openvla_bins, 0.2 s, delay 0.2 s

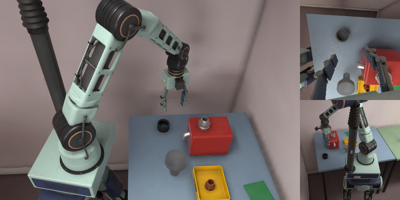R 102 20 1212, 1 72 69, 93 -26 25, 76. Base. Camera 1049, 0 -72 -70

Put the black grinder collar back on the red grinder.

121 150 156 128 110 110 140 128 128 128
